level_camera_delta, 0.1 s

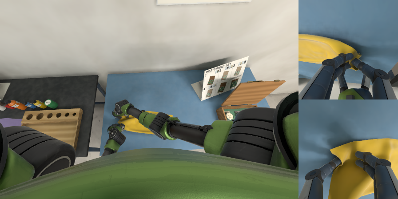R -216 974 274, 14 99 2, 97 -14 21, 33, tips 0 -25 145, 12 25 146, -12 25 147. L -218 928 186, 17 89 43, -97 8 22, 0, tips 0 16 142, 12 4 145, -12 4 144. Base. Head -4 66. Camera 998, 0 91 41, 100 0 0

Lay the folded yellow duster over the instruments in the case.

R499506499500501505487t500504499i500497499m500497499 L500509500t500483492i500515491m500513492 B500500500
